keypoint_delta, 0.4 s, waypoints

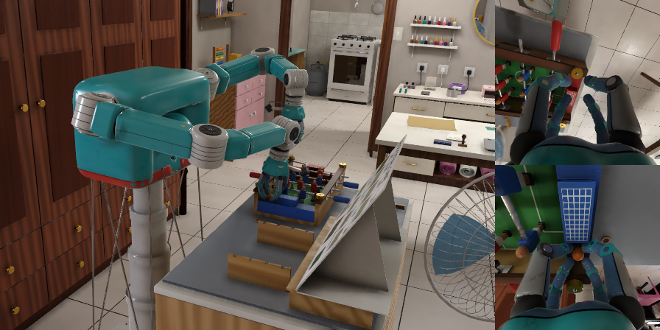R 95 600 1441, -14 99 6, -92 -10 -39, 23, tips 0 -18 124, 18 0 124, 0 19 124, -17 0 123. L 178 508 1747, 0 100 1, -60 -1 80, 31, tips 0 22 123, 22 0 123, 0 -23 123, -22 0 123. Base. Camera 675, 1 33 94, 100 -4 0

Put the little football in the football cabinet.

R498461501504501502496500498t500500500i501500500m500500500r498500500 L500474500497501503502501496t500500499i500500500m500500500r499500500 B499500500
